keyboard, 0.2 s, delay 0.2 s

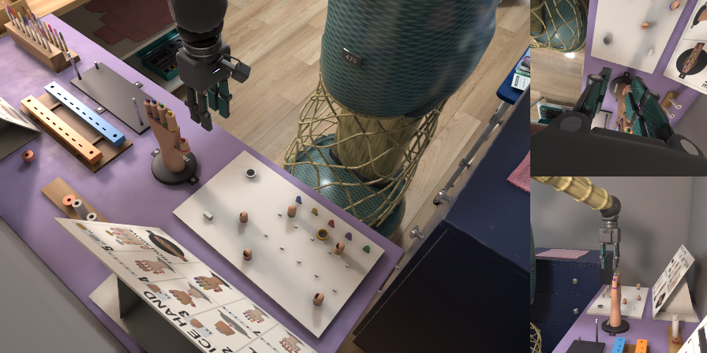R -94 579 557, -1 100 0, -66 -1 -75, 35. Camera 1628, 2 82 57, 100 -2 0

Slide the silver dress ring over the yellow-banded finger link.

> d22 f39 w1
